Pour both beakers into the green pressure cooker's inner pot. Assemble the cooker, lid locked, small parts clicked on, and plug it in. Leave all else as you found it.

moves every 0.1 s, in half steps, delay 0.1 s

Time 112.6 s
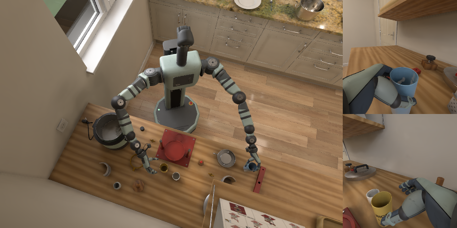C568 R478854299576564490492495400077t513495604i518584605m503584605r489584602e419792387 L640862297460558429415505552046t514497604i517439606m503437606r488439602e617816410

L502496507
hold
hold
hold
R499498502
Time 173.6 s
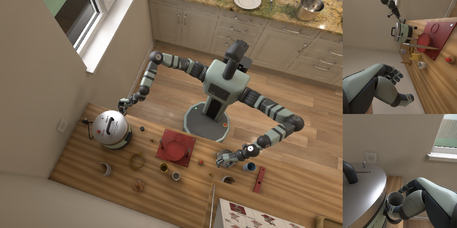C568 R412838394461573445420502560022t513515604i513561605m505538553r492536547e477773458 L579811295476584451597517482044t513490604i518433605m503433605r490432602e674771347

R503510503
R503510503
R502510501
R502512501
R502510501
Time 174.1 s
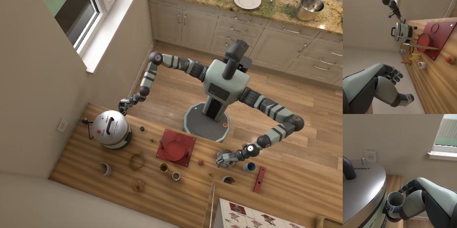C568 R412841394461573445420502560021t513515604i513561605m505538553r492536547e477774457 L579811295476584451597517482044t513490604i518433605m503433605r490432602e674771347

R502510501
R502508501
R503508503
R503510503
R502512501
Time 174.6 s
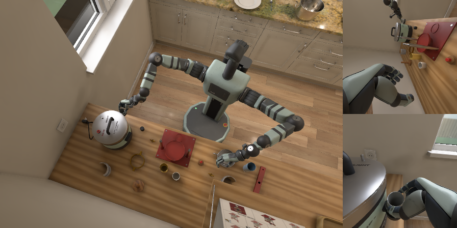C568 R413844394460573445420502560021t513515604i513561605m505538553r492536547e476775457 L579811295476584451597517482044t513490604i518433605m503433605r490432602e674771347

R502510501
R502508501
R502508501
R502510501
R502510501
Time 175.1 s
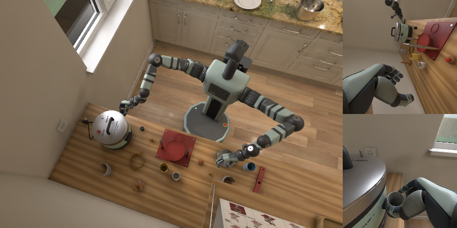C568 R412847394461573445420502560021t513515604i513561605m505538553r492536547e476777456 L579811295476584451597517482044t513490604i518433605m503433605r490432602e674771347

R502510501
R503512503
R502516501
R502498501
Rt499521495i502478494
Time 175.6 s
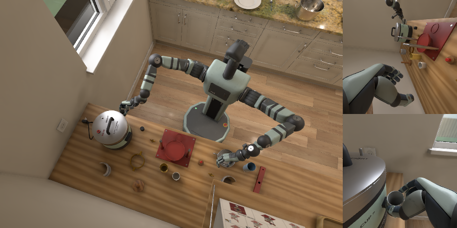C568 R413848394460573444420502560021t514516604i514561605m505538553r492536547e476777455 L579811295476584451597517482044t513490604i518433605m503433605r490432602e674771347

R499500502
hold
hold
hold
Rt500512498i501488498
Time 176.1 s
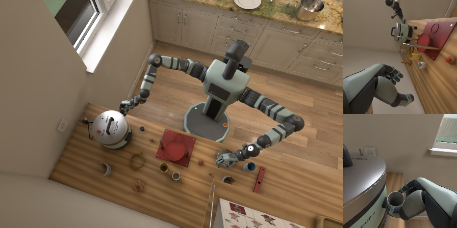C568 R413848394460573445420502560022t512515604i513561605m505538553r492536547e476777455 L579811295476584451597517482044t513490604i518433605m503433605r490432602e674771347

Rt500501500i500499500
Rt500499500i500501500
hold
R502500501i500501500
Rt500499500
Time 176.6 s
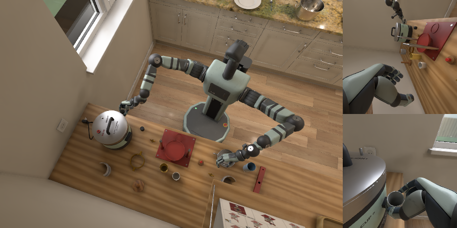C568 R413848394461573445420502560025t513513604i513563606m505538553r492536547e476777455 L579811295476584451597517482044t513490604i518433605m503433605r490432602e674771347

Rt500496500i500504500
Rt500492500i500509500m500499504r500499504
Rt500491500i500511500m500500505
Rm500500505r500499504
Rt500497500m500500505r500499504
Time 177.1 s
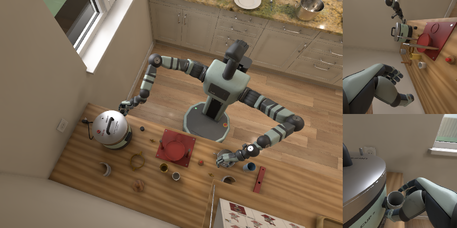C568 R413848394461573445420502560037t512506604i513573606m505537556r492535550e476777455 L579811295476584451597517482044t513490604i518433605m503433605r490432602e674771347

Ri500501500m500499504r500499504
Rm500499504r500499504
hold
hold
R506480508
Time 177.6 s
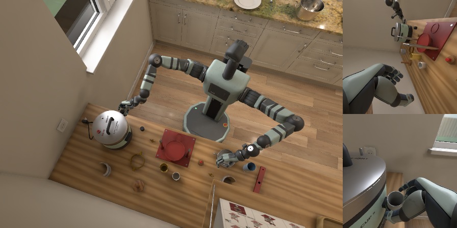C568 R413848394461573445420502560039t512504604i513575606m505536562r492534555e476777455 L579811295476584451597517482044t513490604i518433605m503433605r490432602e674771347

R512462517
R523444529
R533440535t500501500
R556460523500496500500
R581490505500494500500t500508500i500493500m500500499r500500499
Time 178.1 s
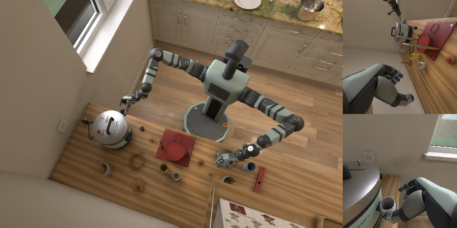C568 R418837399461573444420502560039t513504604i513575606m505536562r492534555e478773464 L579811295476584451597517482044t513490604i518433605m503433605r490432602e674771347

R599524481499490502500t500501500i500500499m500500501r500500501
R603548463500488503500t500501500i500499500m500500501r500500501
R598570451502484501500t500498500m500500501r500500501
R586580444503484503500
R567580441503488500500r500500499
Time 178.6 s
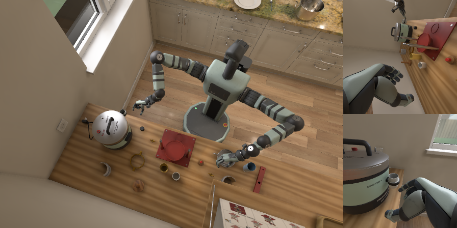C568 R442848392466573441414501551036t513506605i513573606m505536563r492534556e479770455 L579811295476584451597517482044t513490604i518433605m503433605r490432602e674771347

R550574446e507534394
R529556459501496498500
R512540473
R502518488
R500506497
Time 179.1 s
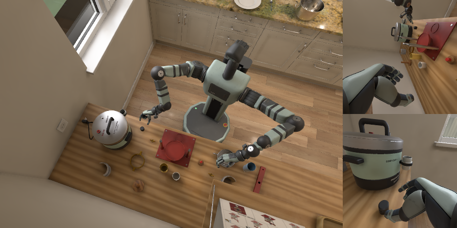C568 R451863380469574441411500547036t513506605i513573606m505536563r492534555e480777432 L579811295476584451597517482044t513490604i518433605m503433605r490432602e674771347

hold
hold
R500498503
hold
hold
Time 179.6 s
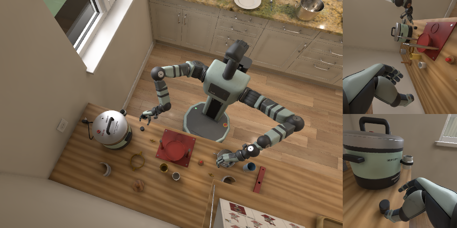C568 R451863380469574440411500546036t513506605i513573606m505536563r492534555e481778431 L579811295476584451597517482044t513490604i518433605m503433605r490432602e674771347

hold
hold
hold
R500500503
hold
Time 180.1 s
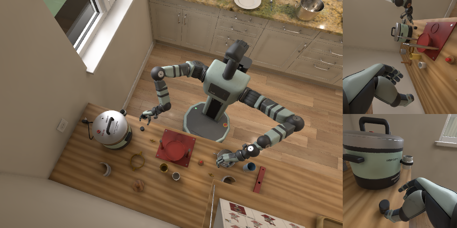C568 R451863380469574440411500546036t513506605i513573606m505536563r492534555e480778431 L579811295476584451597517482044t513490604i518433605m503433605r490432602e674771347

hold
R494512495
R489526488
R490532484
R490532484
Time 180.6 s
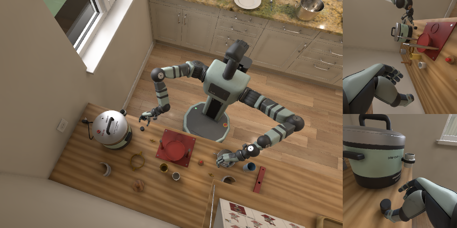C568 R449867378469574441411500547036t513506605i513573606m505536563r492534555e480780430 L579811295476584451597517482044t513490604i518433605m503433605r490432602e674771347

R490530484
R490528484
R493526484
R493522486
R496512492
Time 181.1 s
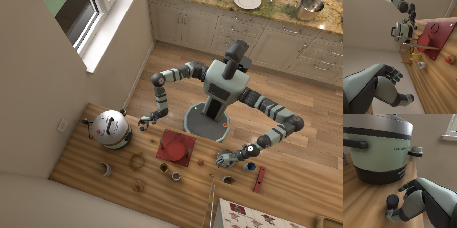C568 R447875373469574440411500547036t513506605i513573606m505536563r492534555e481786425 L579811295476584451597517482044t513490604i518433605m503433605r490432602e674771347

R498504499
hold
Rt500501500
Rt500505500i500496500
hold
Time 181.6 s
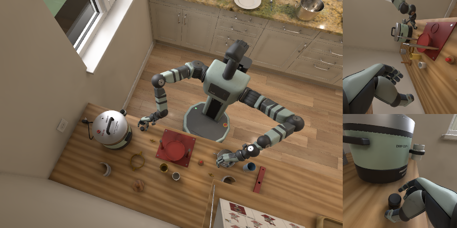C568 R447876373469574440411500546036t513506605i513573606m505536563r492534555e481787424 L579811295476584451597517482044t513490604i518433605m503433605r490432602e674771347

hold
Rt500504500i500496500
Rt500504500i500496500
Ri500495500
Rt500504500i500495500
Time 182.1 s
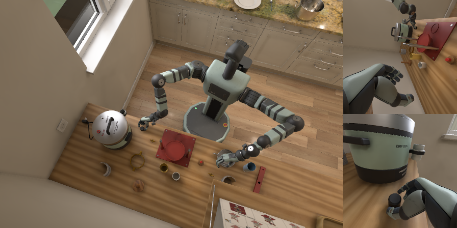C568 R447876373469574440411500546027t513512605i513567606m505536563r492534555e481787424 L579811295476584451597517482044t513490604i518433605m503433605r490432602e674771347

Rt500504500i500494500
Rt500504500i500494500
Rt500504500i500494500
Rt500504500i500493500
Rt500501500i500497500
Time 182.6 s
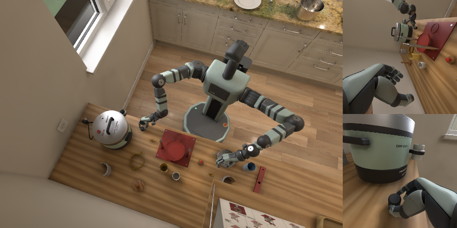C568 R446876373469574440411500546018t513517605i513559606m505536563r492534555e481787424 L579811295476584451597517482044t513490604i518433605m503433605r490432602e674771347

Rt500511498i501488497m500500498r500500499
Rt502522493i503479492m500500497r500500497
Rt503529490i505473488
Rm500500497
Rt503529490i505473489m500500497r500500498
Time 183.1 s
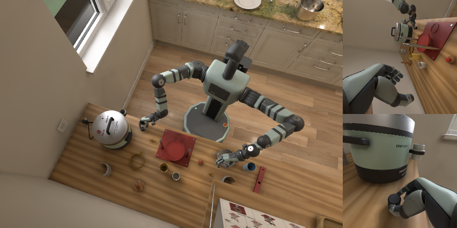C568 R447876373469574440411500546015t513519604i512556605m505536560r492534553e481787424 L579811295476584451597517482044t513490604i518433605m503433605r490432602e674771347

Rr500500498
Rm500500497r500500498
hold
R500494503m500500497r500500498
R500480503
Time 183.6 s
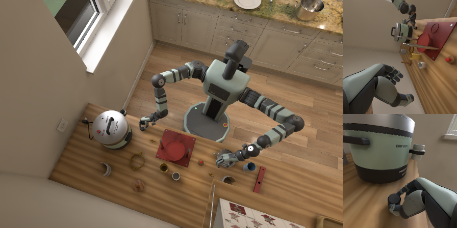C568 R447876373469574440411500546015t513519604i513556605m506537556r492534550e481787424 L579811295476584451597517482044t513490604i518433605m503433605r490432602e674771347

R500460503
R496436507m500501498r500501498
R490418515
R479400529501500498500
R470388540e494442591
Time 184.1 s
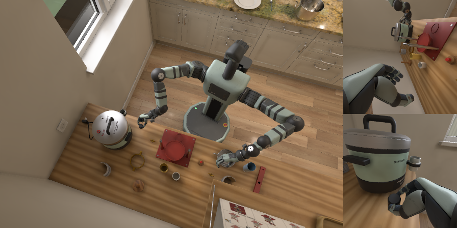C568 R445862374469574441411500546015t513519604i513556605m506537553r492535548e481779429 L579811295476584451597517482044t513490604i518433605m503433605r490432602e674771347

R460384545500500497500r500501499e495452603
R456386547500500497500e500462604
R449390546503496497500e504474599
R442394545501494498500
R430400541501490498500
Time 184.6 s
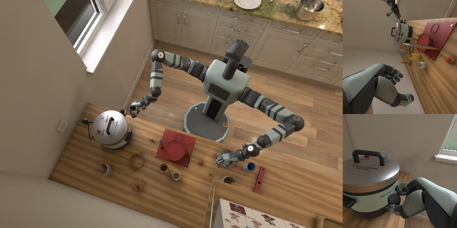C568 R434833386472576441411502545015t513519604i513556605m506538553r492536547e480767456 L579811295476584451597517482044t513490604i518433605m503433605r490432602e674771347

R418408536500486500500
R403424523500482500500
R390440510499480502500
R381458490499480504500
R380472476499482504500
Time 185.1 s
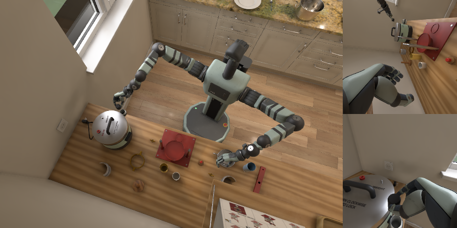C568 R409813391481575437405503532015t513519604i513556605m506538553r492536547e481768470 L579811295476584451597517482044t513490604i518433605m503433605r490432602e674771347

R394490464499484504500
R413504461498486506500
R443516466499492504500
R470518473500496503500
R492512485499498502500
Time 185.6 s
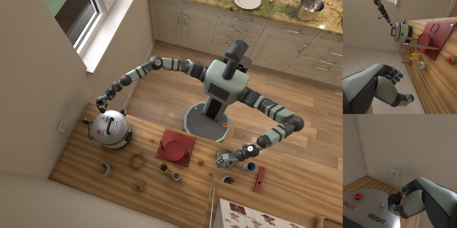C568 R386813382487575435402501521015t513519604i513556605m506538553r492536547e477774449 L579811295476584451597517482044t513490604i518433605m503433605r490432602e674771347

R501504496
hold
hold
hold
hold
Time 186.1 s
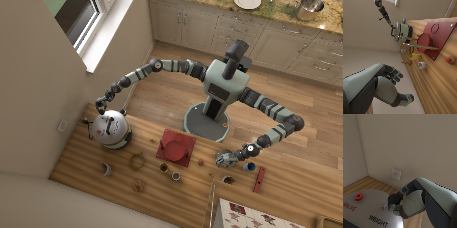C568 R386814381487574434402500520015t513519604i513556605m506538553r492536547e477776446 L579811295476584451597517482044t513490604i518433605m503433605r490432602e675771347

hold
hold
R506496502
hold
hold
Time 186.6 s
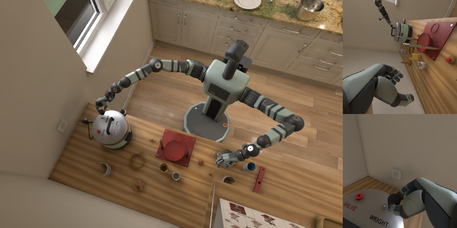C568 R386814381487574434402500520015t513519604i513556605m506538553r492536547e477776446 L579811295476584451597517482044t513490604i518433605m503433605r490432602e674771347

hold
R500500490
R499502479
R502504473
R502506476
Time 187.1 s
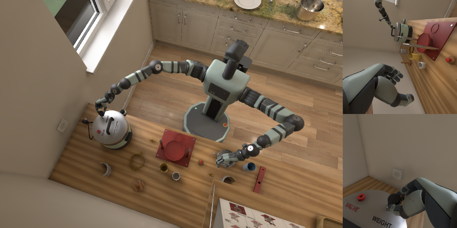C568 R385815378487574434402500520015t513519604i513556605m506538553r492536547e477777443 L579811295476584451597517482044t513490604i518433605m503433605r490432602e674771347

R501508483
R502508491499500502500
R503504500t502529489
hold
R503498503
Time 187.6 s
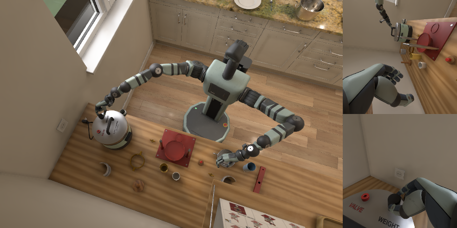C568 R385817374487574434402500520015t513519604i513557605m506538553r492536547e477780439 L579811295476584451597517482044t513490604i518433605m503433605r490432602e674771347

hold
hold
R505500504
R505506504
R505508504
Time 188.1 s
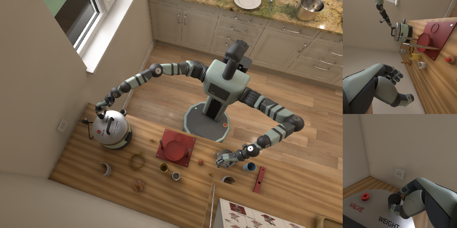C568 R385818374487574434402500520015t512520604i513557605m506538553r492536547e477780439 L579811295476584451597517482044t513490604i518433605m503433605r490432602e674771347

R504510501
R503510503
R503512503
R503510503
R503510503
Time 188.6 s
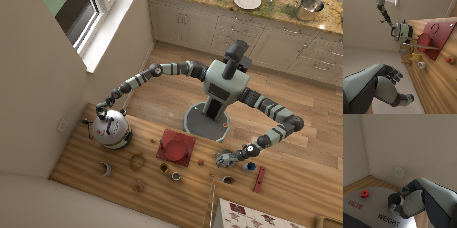C568 R385820374487574434402500520015t512520604i513557605m506538553r492536547e477780440 L579811295476584451597517482044t513490604i518433605m503433605r490432602e674771347

R503508503
R505512504
R503516503
R502498501500500500500
R502498501501500498500
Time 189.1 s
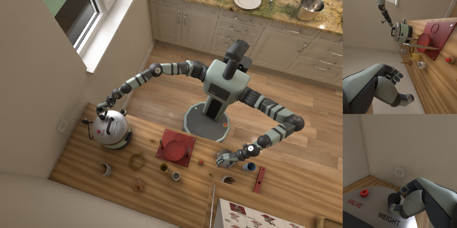C568 R385822374486573433402499520015t514520604i513557605m506538553r492536547e476781440 L579811295476584451597517482044t513490604i518433605m503433605r490432602e674771347

hold
hold
hold
hold
Rt502523493i504477492
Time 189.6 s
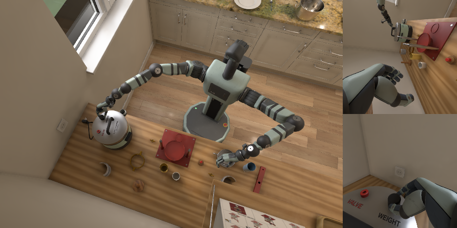C568 R385821374486574434402500520015t513520604i513557605m506538553r492536547e476781440 L579811295476584451597517482044t513490604i518433605m503433605r490432602e674771347

Rt500509498i501491498
R503500503t500499500i499500500
Ri499501500
Rt500499500i499500500
Ri500500499
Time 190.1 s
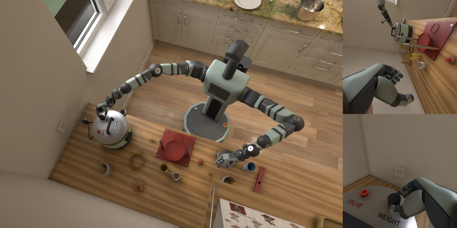C568 R385822374486574434402500520018t513518604i513559606m506538553r492536547e476781440 L579811295476584451597517482044t513490604i518433605m503433605r490432602e674771347

R503498503t500498500i499502500
Rt500495499i500506499m500499502r500499502
Rt500491500i500509500m500500505r500499504
Ri500508500m500500505r500499504
Rt500496500i500505500m500500505r500499505
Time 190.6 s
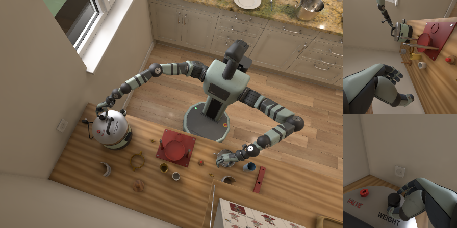C568 R385822374486574434402500520027t513512604i513566605m506537556r492535549e476781440 L579811295476584451597517482044t513490604i518433605m503433605r490432602e674771347

Rm500500505r500499505
hold
Rm500500503r500500503
hold
hold
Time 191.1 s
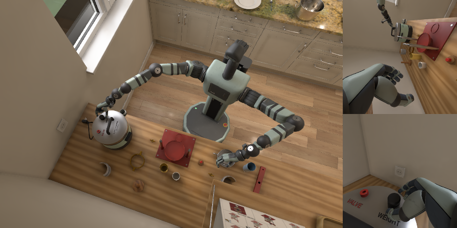C568 R385822374486574434402500520031t513510604i513569605m506537562r492534555e476781440 L579811295476584451597517482044t513490604i518433605m503433605r490432602e674771347

R506482515
R508462528t500502501i500498500
R512438541t500504500i500497500
R521428543501496498500t500513499i501488499m500500498r500500498
R548428517501480496500t500502500i500498500m499500500r499500500
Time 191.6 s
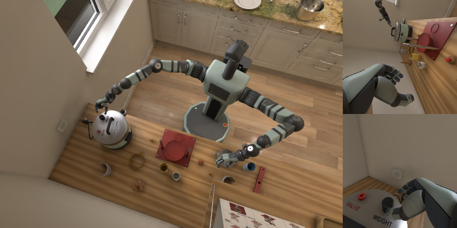C568 R387813380486574434402500520027t513512604i513567605m506537562r492534555e477776445 L579811295476584451597517482044t513490604i518433605m503433605r490432602e675771347

R579440483502466494500t500498500i500501500r500500501
R604462456504460493500m500500501r500500501
R618484445504462493500
R624500444501466493500
R627508450501470493500
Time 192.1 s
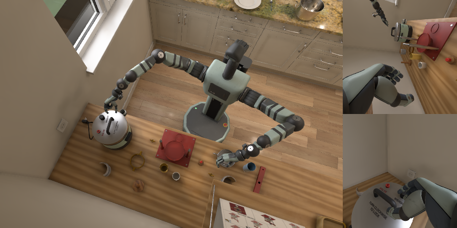C568 R411803372510575435401505491027t513512604i513566605m505537562r492534556e481766456 L579811295476584451597517482044t513490604i518433605m503433605r490432602e674771347

R627516457501474493500
R628522461501478496500
R629528464500482497500
R632530466500484497500e499502507
R631534471501486496500
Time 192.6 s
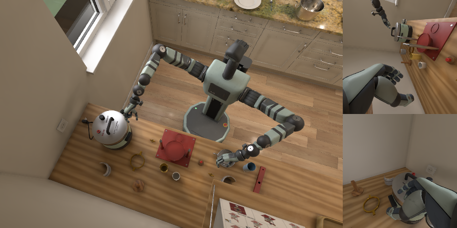C568 R444809362525575439405509471027t513512604i513566605m505537562r492534556e483764463 L579811295476584451597517482044t513490604i518433605m503433605r490432602e674771347

R630536472500486497500
R628538474500488497500
R630540475500490497500
R630542475500492497500
R630542475498492499500
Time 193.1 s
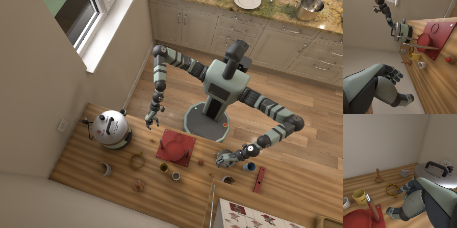C568 R477819355533574442408511462027t513512604i513566605m505537562r492534556e484762460 L579811295476584451597517482044t513490604i518433605m503433605r490432602e674771347

R627544475500492500500
R626544477500494500500
R626546477498494499500
R627548475497494500500e549486390
R624550473e566494380
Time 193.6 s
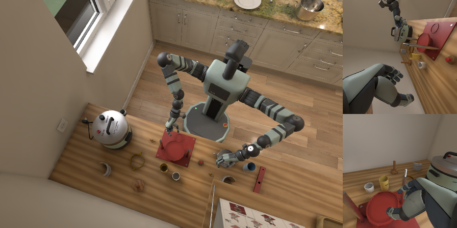C568 R507829349536574443410511457027t513512604i513566605m505537562r492534556e491755441 L579811295476584451597517482044t513490604i518433605m503433605r490432602e674771347

R624550470499496502500
R622552466
R617554459496498502500
R607560446495500503500
R593562435495500506500
